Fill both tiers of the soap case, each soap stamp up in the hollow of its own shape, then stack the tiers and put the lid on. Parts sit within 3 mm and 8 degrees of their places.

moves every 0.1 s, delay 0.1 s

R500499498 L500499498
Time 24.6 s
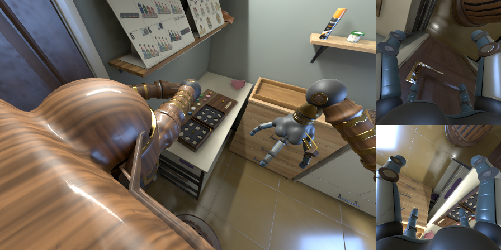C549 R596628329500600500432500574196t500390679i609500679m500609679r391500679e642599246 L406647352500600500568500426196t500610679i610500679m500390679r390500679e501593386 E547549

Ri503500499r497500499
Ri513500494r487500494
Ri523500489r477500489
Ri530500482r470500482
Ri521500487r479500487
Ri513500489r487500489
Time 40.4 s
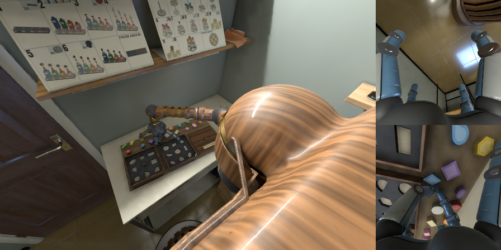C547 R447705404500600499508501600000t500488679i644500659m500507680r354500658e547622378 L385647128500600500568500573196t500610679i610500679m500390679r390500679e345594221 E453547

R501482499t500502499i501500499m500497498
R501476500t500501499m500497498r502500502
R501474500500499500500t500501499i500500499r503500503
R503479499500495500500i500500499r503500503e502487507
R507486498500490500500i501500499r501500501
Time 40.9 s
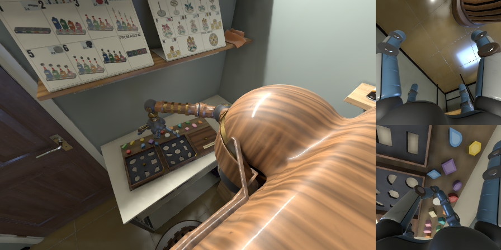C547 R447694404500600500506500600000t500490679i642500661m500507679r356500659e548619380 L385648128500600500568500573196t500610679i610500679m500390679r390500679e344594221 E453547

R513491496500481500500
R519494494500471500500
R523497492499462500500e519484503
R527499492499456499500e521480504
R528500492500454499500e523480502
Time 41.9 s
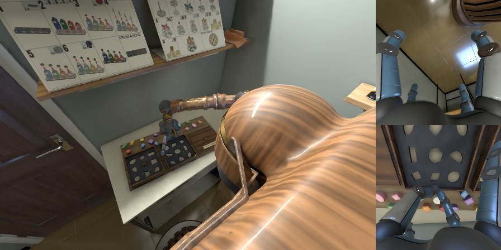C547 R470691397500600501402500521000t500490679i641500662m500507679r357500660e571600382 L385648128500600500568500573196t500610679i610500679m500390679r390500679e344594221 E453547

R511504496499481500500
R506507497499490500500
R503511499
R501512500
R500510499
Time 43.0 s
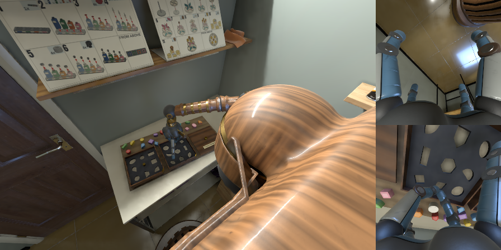C547 R475698395500600500400500495000t500490679i641500662m500507679r357500660e575600381 L385647128500600500568500573196t500610679i610500679m500390679r390500679e344594221 E453547

R501486499
R500477499e499486505
R496473501500501500500
R474482508500507500500
R450496517500514499500
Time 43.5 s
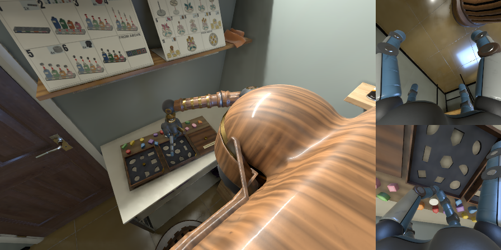C547 R472688397499600501400500498000t500490679i641500662m500507679r357500660e575595382 L385647128500600500568500573196t500610679i610500679m500390679r390500679e344594221 E453547

R438510521499516499500e435514515
R442520519500515500500e439515509
R466523511501510501500e462515502
R491522502
R503517499502500501500
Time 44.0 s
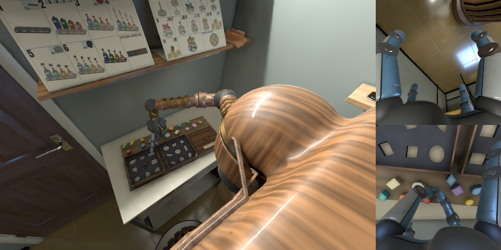C547 R448698405501600499402501522000t500490679i641500662m500507679r357500660e548603387 L385648128501600500568500573196t500610679i610500679m500390679r390500679e345594220 E453547

R503513498
R501509498
R500507498
R499504497
R500501496
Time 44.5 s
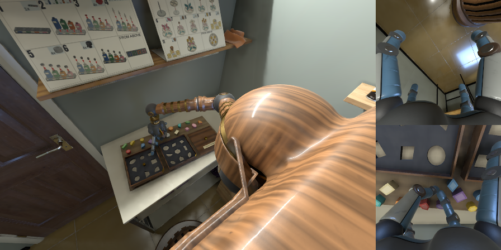C547 R447703404500600500402500521000t500490679i641500662m500507679r357500660e547606386 L385648128500600500568500573196t500610679i610500679m500390679r390500679e344594221 E453547

hold
R501499498
hold
hold
R501500500i504500497
R501500500500499500500t500496500i505500496m500504500r499500499
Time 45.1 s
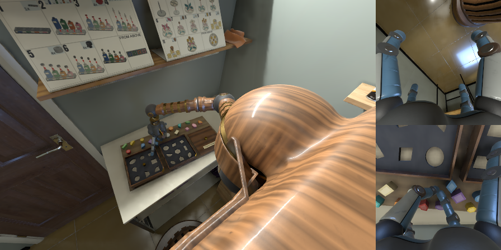C547 R447703404500600501402500521000t500490679i641500662m500507679r357500660e547607386 L385648128500600500568500573196t500610679i610500679m500390679r390500679e344594221 E453547

R501499499t500486501m500515500r498500498
R501495499t500483501i502500498m500525502r498500498
R501486499t500485499i502500498m500519500r496500496
R501476500t500492499e501487505
R501467500i503500497e501483506
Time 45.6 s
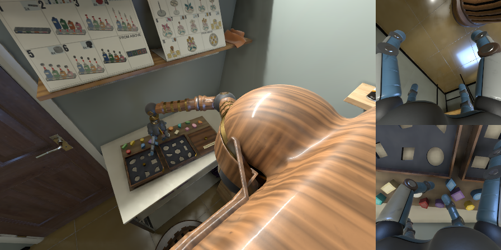C547 R447699403500600501402500520037t500472679i643500660m500528679r357500660e548606386 L385648128500600500568500573196t500610679i610500679m500390679r390500679e344594221 E453547

R501465500500501500500e502484505
R501478499m500501500e499490503
Ri504500496e497498501
hold
hold
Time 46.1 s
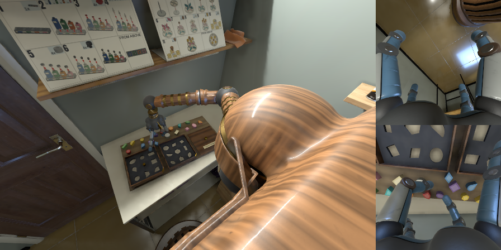C547 R447688404500600501402500521041t500470679i643500660m500530679r357500660e549599389 L385648128500600500568500573196t500610679i610500679m500390679r390500679e344594221 E453547

R501503499t500497500m500503500
R502506499t500492500m500508500
R502507500t500491500m500509500
R502507500
R501507500
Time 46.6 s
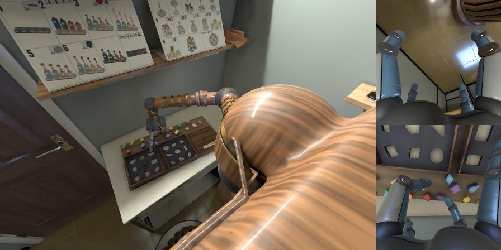C547 R448691404500600500402500521057t500461679i643500660m500538679r357500660e549600388 L385648128500600500568500573196t500610679i610500679m500390679r390500679e344594221 E453547

R501505500
hold
hold
hold
R499499497500506500500
R496499494500514500500e494503500
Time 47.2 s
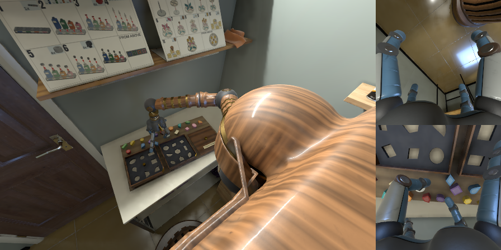C547 R448693404500600501402500521060t500460679i643500660m500540679r357500660e549602388 L385648128500600500568500573196t500610679i610500679m500390679r390500679e344594221 E453547

R492499488500525501500e491508499
R488499484500536501500e489515496
R487499482500541500500e487518495
R487499482500542500500e486519494
R489500484500534500500e488515495
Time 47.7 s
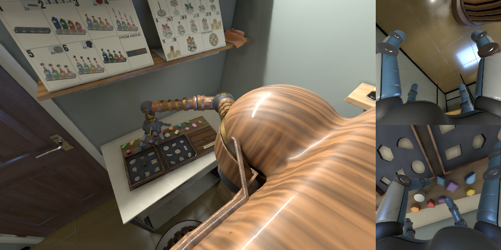C547 R442692397500600500428500569060t500460679i643500660m500540679r357500660e545607386 L385647128500600500568500573196t500610679i610500679m500390679r390500679e344594221 E453547

R494500490500522500500e492510496
R498500496500511500500
R500503498
hold
R501501499
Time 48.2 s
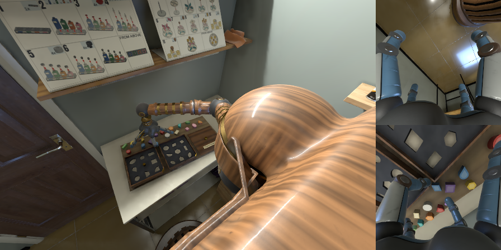C547 R439693393501600500459500591060t500460679i643500660m500540679r357500660e542613384 L385648128500600500568500573196t500610679i610500679m500390679r390500679e345594221 E453547

hold
hold
Rt500501500i503500497m500499500r497500497
R501500500500496501500t500505500m500495500
R502502501500491501500
R503502502500482500500t500505500i503500497m500495500
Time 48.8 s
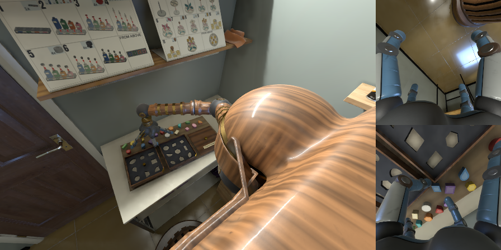C547 R439694393500600500454500589054t500463679i643500661m500537679r358500661e543613384 L385648128500600500568500573196t500610679i610500679m500390679r390500679e345594221 E453547

R503502502500473500500t500505500m500495500
R503502503499464501500t500501499i503500498m500498499r497500497e499486506
R504502504499458501500t500502500i504500496m500498500r496500497
R505501504499456501500t500501500i503500497m500499500r497500497
R505502504499456500500i499500500m500499500r498500498e497485506
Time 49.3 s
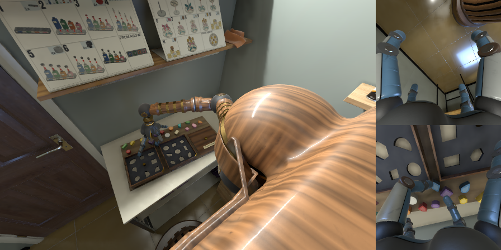C547 R440696395499600499410500543045t500468679i644500659m500532679r356500660e543607386 L385648128500600500568500573196t500610679i610500679m500390679r390500679e345594221 E453547

R504501504499461500500i501500499r498500498e495485506
R504501503499467500500i500500501m500499500r501500500e495490504
R502502501499477500500i502500499r499500499e496495502
R502502500499487500500t500501500i498500502r501500501
R501503500500494500500i500500499r498500499
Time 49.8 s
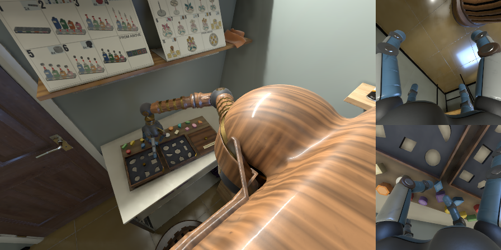C547 R442697396501600497402500482043t500469679i646500658m500531679r355500658e543601389 L385648128500600500568500573196t500610679i610500679m500390679r390500679e345594221 E453547

R501504500i501500499
R501503499i502500498
hold
hold
R501509500500501500500t500501500m500499500
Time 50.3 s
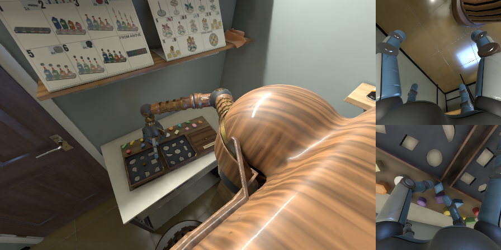C547 R442699396501600497402500479042t500469679i646500657m500531679r354500657e542601389 L385648128500600500568500573196t500610679i610500679m500390679r390500679e344594221 E453547

R501518499t500505500m500495500
R500516499500501500500
R501510499t500505500m500497501
Rt500505500m499497501
R501501500t500505500m498497501
